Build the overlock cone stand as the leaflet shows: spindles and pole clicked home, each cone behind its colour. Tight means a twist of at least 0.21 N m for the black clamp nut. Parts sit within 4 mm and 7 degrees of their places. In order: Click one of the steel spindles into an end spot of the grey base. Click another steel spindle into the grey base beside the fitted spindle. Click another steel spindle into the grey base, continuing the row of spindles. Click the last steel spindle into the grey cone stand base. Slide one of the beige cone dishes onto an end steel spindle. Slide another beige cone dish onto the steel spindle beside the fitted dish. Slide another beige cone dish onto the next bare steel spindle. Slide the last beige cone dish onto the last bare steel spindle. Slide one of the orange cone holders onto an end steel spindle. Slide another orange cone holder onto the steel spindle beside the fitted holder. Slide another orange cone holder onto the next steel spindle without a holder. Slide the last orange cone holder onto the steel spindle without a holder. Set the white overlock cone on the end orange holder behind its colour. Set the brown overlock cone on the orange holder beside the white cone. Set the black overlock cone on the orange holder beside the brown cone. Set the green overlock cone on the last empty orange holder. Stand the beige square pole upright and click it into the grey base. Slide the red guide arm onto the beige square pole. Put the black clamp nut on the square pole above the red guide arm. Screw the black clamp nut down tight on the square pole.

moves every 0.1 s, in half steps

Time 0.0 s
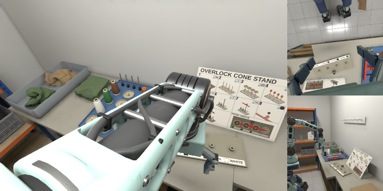C543 R514615298500600501404500528138e475516224

hold
B502501500
B506505500
B512510500
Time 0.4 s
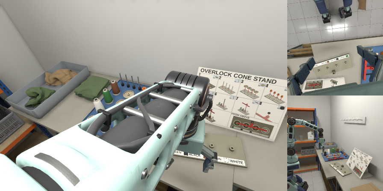C543 R513615300500600501404500528138e474516226

B519515500
B525520500
B530524500
B534528500
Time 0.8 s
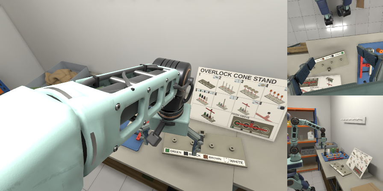C543 R508615313500600501404500528138e469516238

B538531500
B542533500
B544535500
B546537500
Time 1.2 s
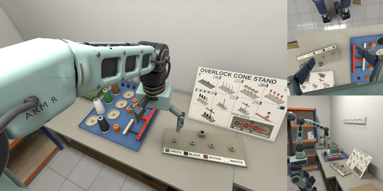C543 R499615335500600501404500528138e461516259

B546537500
B545536500
B544535500
B542534500
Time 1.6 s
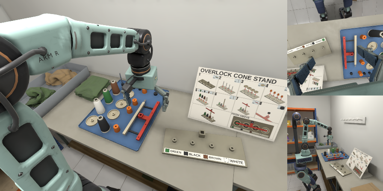C543 R489615359500600501404500528138e451516283

B540532500
B536529500
B532526500
B527521500
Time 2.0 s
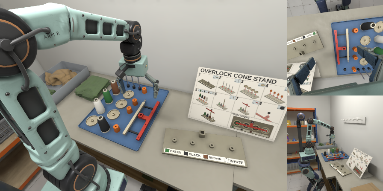C543 R481615377500600500404500528138e443516302

B521517500
B515512500
B509508500
hold
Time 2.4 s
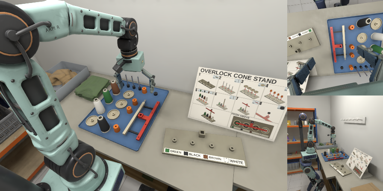C543 R479615384500600500404500528138e440516310

hold
hold
hold
hold
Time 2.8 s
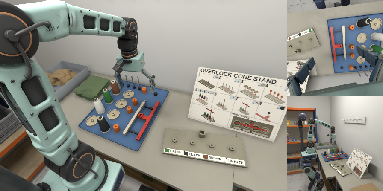C543 R479615384500600501404500528138e439516310

R498496513500500500460
R497492531500500500460
R495502562500500500460
R491516587500500500460
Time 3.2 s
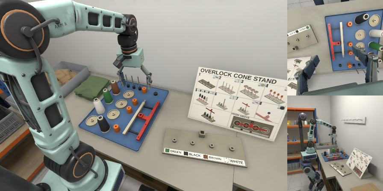C543 R478615393500600501404500529108e442517315

R489526601500500500460
R490528605500500500460
R492532603502502500460
R490536605502502500460
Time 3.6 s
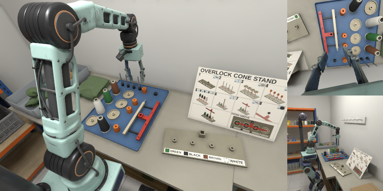C543 R476621416500600500404500529050e448524335

R490538605502500500469
R490538603
R490540603
R490542603
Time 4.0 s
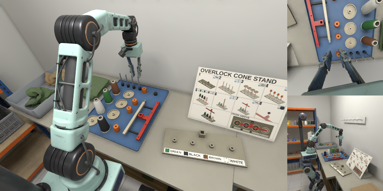C543 R474630439499600500404500529026e452536355

R492546603502502500500
R493546599
R492548593
R492550583
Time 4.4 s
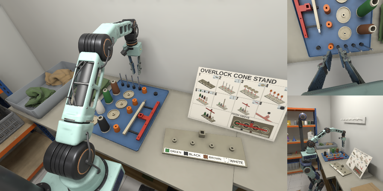C543 R472640459499600499405499530026e453556373

R496544558
R499532529
R502516510
hold
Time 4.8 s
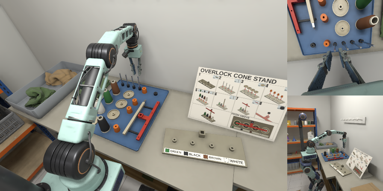C543 R471646465499600500405499530026e453567380

hold
hold
hold
R500510500
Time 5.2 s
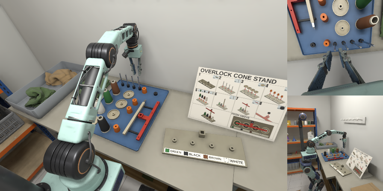C543 R471646465499600500405499530026e453567380

R500522500
R502540500
R502550500
R500544500
